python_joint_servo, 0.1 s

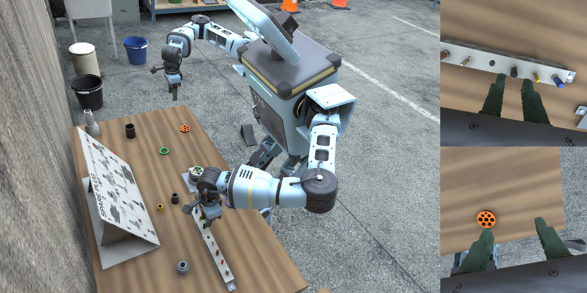R joints 128 72 -106 122 -87 86 -130, 407 -346 166, 0 0 -100, -1 -100 0, 58. L joints 110 54 -100 98 86 -77 46, 507 315 72, 1 0 -100, 2 -100 0, 23. Torso joints 436. Base. Camera 777 828 954, -37 -64 -67, -90 42 8
right.servo_j([2.230, 1.250, -1.847, 2.125, -1.524, 1.502, -2.268])
right.gripper.move(0.058)
left.servo_j([1.915, 0.947, -1.754, 1.715, 1.497, -1.338, 0.800])
left.gripper.move(0.023)
torso.move(0.436)
base.move(0.000, 0.000, 0.000)

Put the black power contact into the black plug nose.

left.servo_j([1.913, 0.943, -1.756, 1.715, 1.491, -1.337, 0.801])
